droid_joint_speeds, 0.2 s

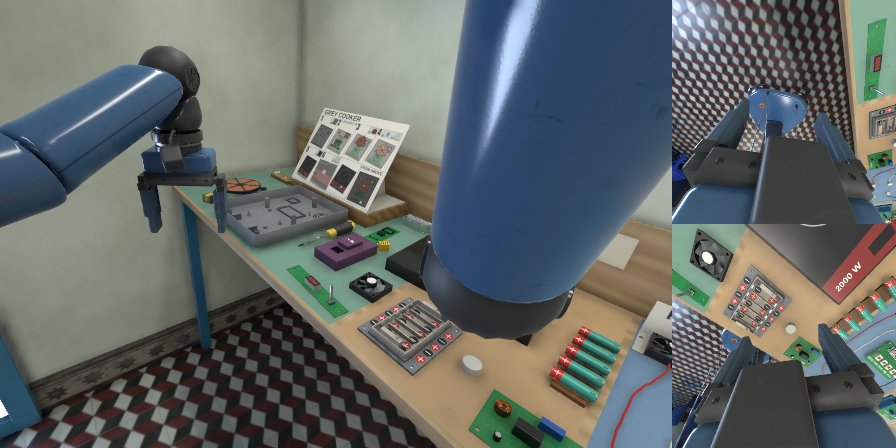R joints 32 16 99 0 -115 -27, 454 -453 1048, 0 0 -100, -10 -100 0, 93. L joints -23 23 89 0 -112 24, 524 24 1048, 0 0 -100, 2 -100 0, 94. Torso joints 845. Base. Camera 12 -144 1295, 89 -14 -43, -12 -99 7

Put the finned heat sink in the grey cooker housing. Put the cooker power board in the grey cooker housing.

[-0.08, -0.47, 0.38, 0.00, 0.08, 1.23, 0.43, 0.35, -0.37, 0.31, 0.00, 0.05, -0.07, 0.00, 0.000, 0.000, 0.000, 0.00]
